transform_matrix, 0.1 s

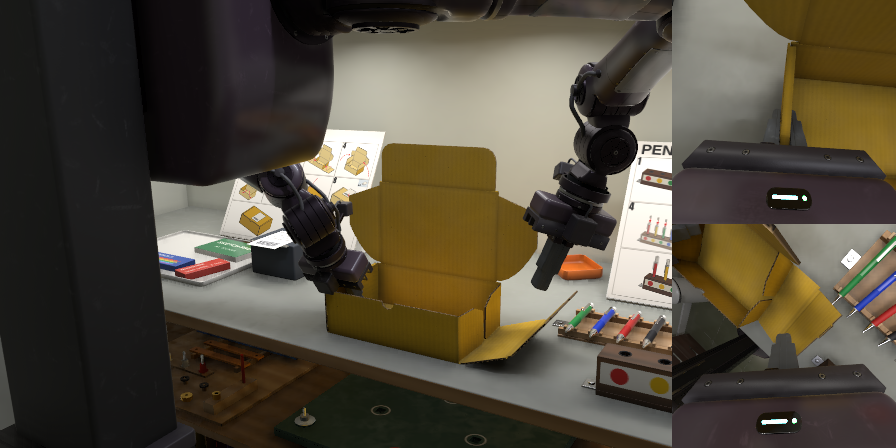R 488 -222 923, -13 34 -93, 65 -68 -34, 0. L 492 108 831, 57 1 -82, 1 -100 0, 9. Base. Camera -454 -544 1264, 79 57 -25, 58 -82 -5
right matrix: 0.750 0.649 -0.132 0.488 0.648 -0.679 0.344 -0.222 0.134 -0.343 -0.930 0.923; gripper: 0.000
left matrix: 0.824 0.006 0.566 0.492 0.003 -1.000 0.006 0.108 0.566 -0.003 -0.824 0.831; gripper: 0.009
base: 0.000 0.000 0.000

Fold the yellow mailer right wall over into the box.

right matrix: 0.847 0.520 -0.112 0.494 0.519 -0.762 0.386 -0.232 0.115 -0.385 -0.916 0.921
left matrix: 0.817 0.009 0.577 0.492 0.008 -1.000 0.006 0.107 0.577 0.000 -0.817 0.829; gripper: 0.008
